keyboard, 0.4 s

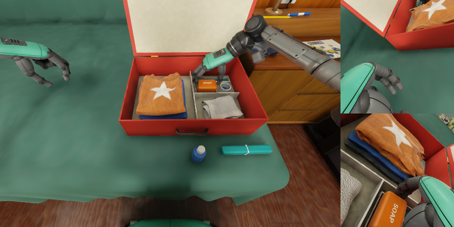R 156 383 416, 0 100 0, -100 0 1, 75, tips 15 3 125, 24 93 125, 6 93 125, -10 42 56, -22 42 51. L -359 289 323, 0 100 0, -73 0 -69, 34, tips 15 -23 125, 24 -71 125, 7 -72 126, -10 -40 66, -22 -39 59. Base. Head 0 27. Camera 436, 0 83 56, 100 0 0

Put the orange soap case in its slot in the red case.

R> f6 x15
